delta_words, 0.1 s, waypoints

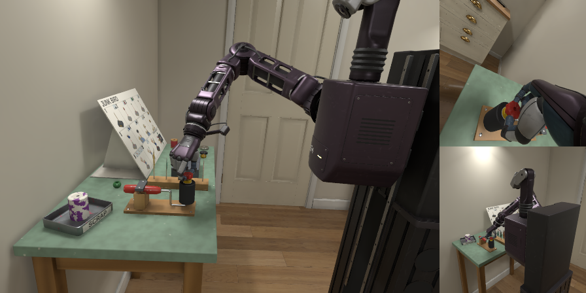R -68 304 647, 0 100 0, -41 0 -91, 12, tips 14 22 90, 15 56 91, 5 37 56, -8 33 51, -17 33 46. Base. Camera 400, 2 30 95, 100 -7 0

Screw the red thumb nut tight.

R cw 14 close 12t500509498i501489496m500501497r500501497l500500499 B500500500
